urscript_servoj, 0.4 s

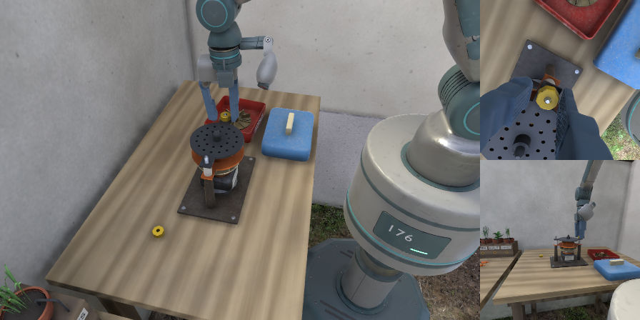R joints 71 25 107 -1 52 -101, 186 -471 169, -3 6 -100, -50 86 7, 34. Torso joints 163. Base. Camera 711 -124 620, -61 -38 -69, -52 85 0
servoj([1.2471, 0.4348, 1.8714, -0.0100, 0.9043, -1.7644])
rq_move(159)
set_torso([0.163])
set_base([0.000, 0.000, 0.0000])

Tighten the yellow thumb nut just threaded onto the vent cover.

servoj([1.2387, 0.4317, 1.8773, -0.0843, 0.8660, -2.6424])
